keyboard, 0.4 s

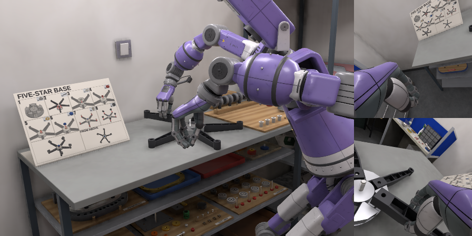R -71 507 1733, -6 100 3, -48 -1 -88, 25, tips 15 27 124, 23 66 125, 7 66 125, -10 43 56. L 19 360 967, 0 100 0, 95 0 -32, 0, tips 14 -41 123, 22 -50 125, 4 -50 125, -13 -51 122. Base. Camera 582, -1 29 96, 100 4 0

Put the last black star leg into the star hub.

R> f6 s3 i1 j1 x15
